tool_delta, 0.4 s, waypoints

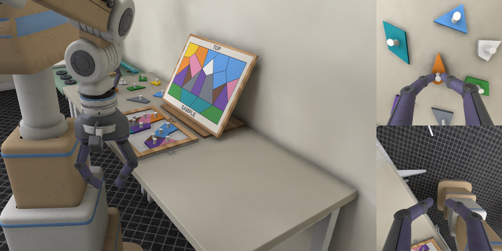R -142 372 498, 0 100 0, -100 0 -8, 23, tips 0 -20 146, 0 20 146. L -323 497 1353, 0 100 0, 60 0 80, 7, tips 0 10 146, 0 -13 146. Base. Camera 528, 1 45 89, 100 -2 0

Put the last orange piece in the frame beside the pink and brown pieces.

R500501500500500499500t500500500i500500500 L471487467500500489493t500497499i500505498 B500500499
